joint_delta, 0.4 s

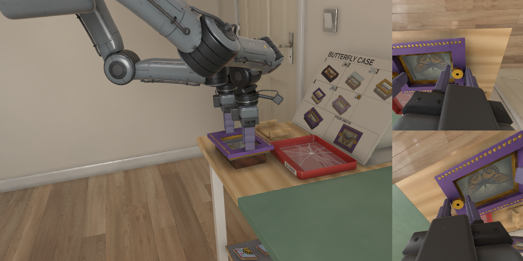R joints 43 4 -62 58 -77 -50 -40, 454 -8 71, 0 0 -100, 24 97 0, 36. L joints 12 -5 -23 77 71 -90 118, 450 148 71, 0 0 -100, 24 97 0, 36. Torso joints 649. Base. Camera 90 -893 474, 21 91 -35, 96 -26 -9

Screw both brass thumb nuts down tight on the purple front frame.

R500500500500500499501464 L500500500500500500499464
